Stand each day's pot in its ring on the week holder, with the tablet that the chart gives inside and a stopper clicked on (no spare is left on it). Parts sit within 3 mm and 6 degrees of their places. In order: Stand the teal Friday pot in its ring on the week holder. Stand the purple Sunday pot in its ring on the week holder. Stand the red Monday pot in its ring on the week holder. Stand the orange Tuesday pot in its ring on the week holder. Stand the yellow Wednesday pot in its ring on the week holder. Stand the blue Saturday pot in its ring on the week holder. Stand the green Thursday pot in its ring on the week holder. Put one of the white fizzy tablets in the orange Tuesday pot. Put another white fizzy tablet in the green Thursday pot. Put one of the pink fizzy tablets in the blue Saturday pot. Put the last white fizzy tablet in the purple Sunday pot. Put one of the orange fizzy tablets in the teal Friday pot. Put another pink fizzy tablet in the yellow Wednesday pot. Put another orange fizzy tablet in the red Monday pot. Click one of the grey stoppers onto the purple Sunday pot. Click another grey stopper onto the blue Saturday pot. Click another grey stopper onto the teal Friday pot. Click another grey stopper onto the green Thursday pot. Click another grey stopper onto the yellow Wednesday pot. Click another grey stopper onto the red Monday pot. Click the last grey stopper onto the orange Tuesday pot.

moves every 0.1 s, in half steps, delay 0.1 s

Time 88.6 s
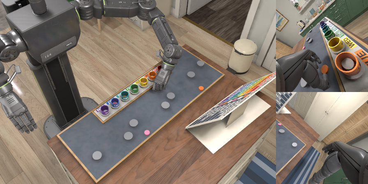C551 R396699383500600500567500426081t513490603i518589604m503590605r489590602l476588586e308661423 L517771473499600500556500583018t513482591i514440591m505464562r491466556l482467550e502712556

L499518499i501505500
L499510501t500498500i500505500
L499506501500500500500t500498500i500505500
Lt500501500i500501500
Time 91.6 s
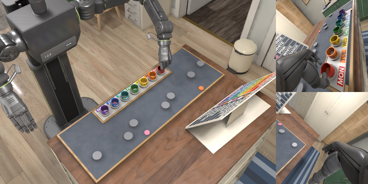C551 R396699383500600500567500426081t513490603i518589604m503590605r489590602l476588586e308661423 L521759499500600500499500600021t513484591i514439592m505463556r492465550l482466545e491703589

L499458501m500500504r500500502l500500501
L499472501t501500500m500500503l500500501
L499486501r500500502l501502503
hold
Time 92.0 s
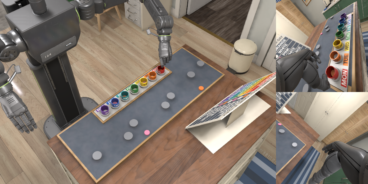C551 R396699383500600500567500426081t513490603i518589604m503590605r489590602l476588586e308661423 L521752499500600500499500600022t513485590i514437591m505463561r492465553l482466547e491702589

Lr500500502l500501502
Ll500500501
Ll500500501
Lr500501501
Lt510494503i500493503m499500505
Lt531478501i501473505m498491526r500502512l500500504
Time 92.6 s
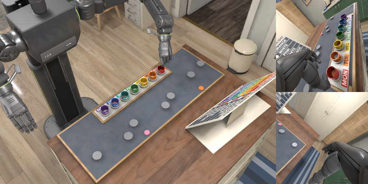C551 R396699383500600500567500426081t513490603i518589604m503590605r489590602l476588586e308661423 L521752499500600500499500600022t516484591i513435592m505464563r492466556l482468550e491702589

Lt541461491i503458500m498456543r497480539l497493525
Lt531450478i507456488m498419524r494437540l489464537
Lt505449471i507473487m500420494r494413509l481437520
Lt494466477i506487490l487441498
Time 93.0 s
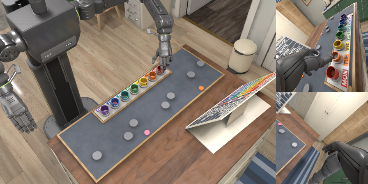C551 R396699383500600500567500426081t513490603i518589604m503590605r489590602l476588586e308661423 L521752499500600500499500600032t561431573i519385586m503389600r486408600l470433589e491702589

Lt492484488i503497497m501491493r500478489l496470489
Lt493497500i502502503m501507506r500498499l501489491
Lt493505509i502508508m500541517r501520512l501502501
Lt488512515i502518514m500578497r504564508l506535511
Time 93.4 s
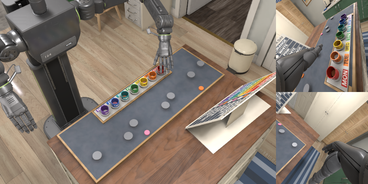C551 R396699383500600500567500426081t513490603i518589604m503590605r489590602l476588586e308661423 L521752499500600500499500600016t549416566i523385587m504391600r486389591l466402576e491702589

Lt482516514i501520514m501576462r506581474l513564494
Lt483513510i501515509m502544452r504557453l513558467
Lt488506502i500509505r502520459l514526461
Lt495502500i500505502l504503476
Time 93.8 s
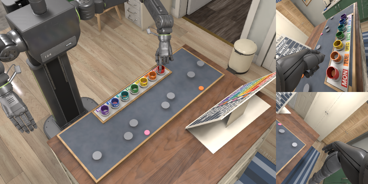C551 R396699383500600500567500426081t513490603i518589604m503590605r489590602l476588586e308661423 L521752499500600500499500600000t529432580i524405601m505466560r491469557l482469555e491702589

Lt499502499m500500494r500500495l500500494
L496498502r500499496l500500497
L485500505
L469504509
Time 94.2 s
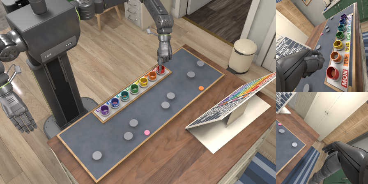C551 R396699383500600500567500426081t513490603i518589604m503590605r489590602l476588586e308661423 L521752499500600500499500600000t528434579i524408602m505466554r492469550l482468546e490702589

L452518513508500500500t499501500
L442532514516500501500
L452546510521500501500
L470554505524500501500
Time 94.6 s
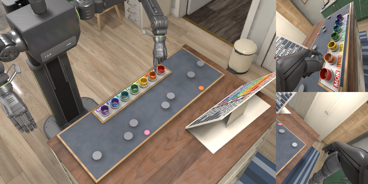C551 R396699383500600500567500426081t513490603i518589604m503590605r489590602l476588586e308661423 L513756501500600506499494600000t527435579i524408602m505467554r492468549l482468546e489702591

L486552503
L493542502
L496526502
hold
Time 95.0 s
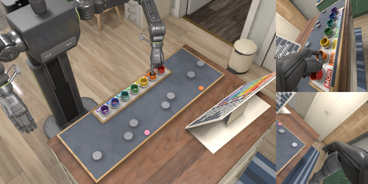C551 R396699383500600500567500426081t513490603i518589604m503590605r489590602l476588586e308661423 L511764502500599514499486599000t527435579i524408602m505467554r492468549l482468546e491703588

hold
hold
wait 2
L502500504
L504500507
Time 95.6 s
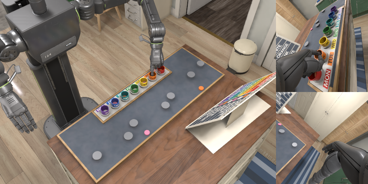C551 R396699383500600500567500426081t513490603i518589604m503590605r489590602l476588586e308661423 L511764502500599514499486599000t527435579i524408602m505467554r492468549l482468546e491703588

hold
L502498504
L500484503
L496468499
